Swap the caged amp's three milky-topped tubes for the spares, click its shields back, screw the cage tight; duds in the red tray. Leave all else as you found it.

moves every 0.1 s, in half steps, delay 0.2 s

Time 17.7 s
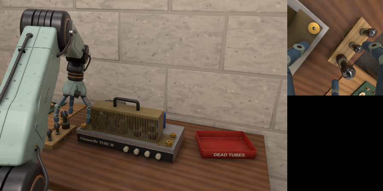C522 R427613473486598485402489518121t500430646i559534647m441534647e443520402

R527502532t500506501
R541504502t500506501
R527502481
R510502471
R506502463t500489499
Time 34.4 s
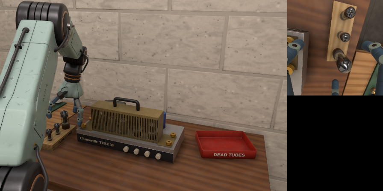C522 R424613475480598494423489563124t500425645i559534647m441534647e443517399

R502500504
Rt500501500
hold
R503500497
R516502485
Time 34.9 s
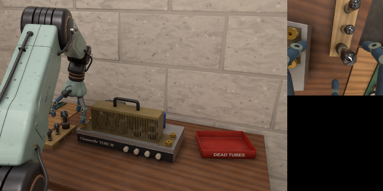C522 R427613478480598494423488563120t500432646i559534647m441534647e444519401

R528504471
R515502471
R494502473
R488502465t500489499
R486502461t500485499
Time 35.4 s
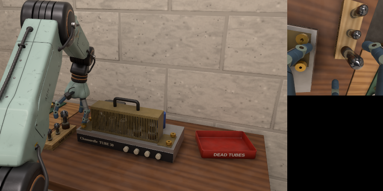C522 R430613474480598495423488562113t500443647i559534647m441534647e446515397

R473502482t500480498
R465500515t500478497
R488500543t500486497
R523502547t500501500
R541502515t500507501
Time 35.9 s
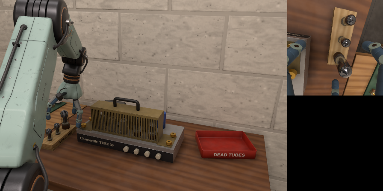C522 R423612472480598494423488563124t500426645i559534647m441534647e443514396

R539502481t500508501
R514502469
R493502472t500496500
R484504464t500491500
R485502460t500486499
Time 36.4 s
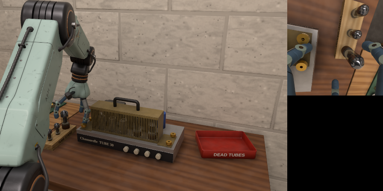C522 R430613474480598495422488562113t500443647i559534647m441534647e446515397

R473502482t500480498
R465502515t500478497
R488500543t500485497
R520502547t500501500
R539502516t500506501
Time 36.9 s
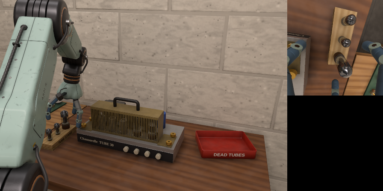C522 R423613472480598494423489563124t500426646i559534647m441534647e443514397

R539502481t500507501
R514500469
R491502471
R482502463t500493499
R483502458t500488499
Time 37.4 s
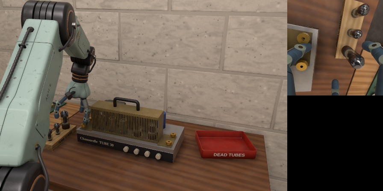C522 R431613475480598495422488562115t500439647i559534647m441534647e446516398

R470502479t500482498
R464502513t500478497
R488500540t500487497
R521502546t500501500
R536502516t500506501
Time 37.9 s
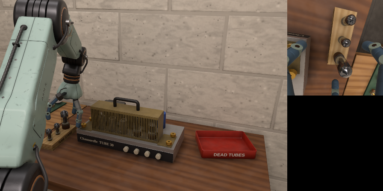C522 R424613474480598494423489563124t500426645i559534647m441534647e443516398

R534502482
R512500471t500503501
R493502472
R485504465t500491499
R486504461t500486499
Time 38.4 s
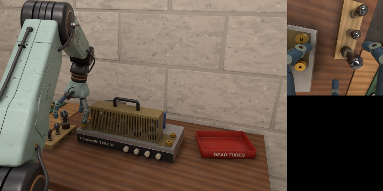C522 R430613474480598495423488562114t500441647i559534647m441534647e446516398

R475502483t500481498
R467500513t500479497
R490500539t500487497
R521502546t500501500
R536502516t500506501
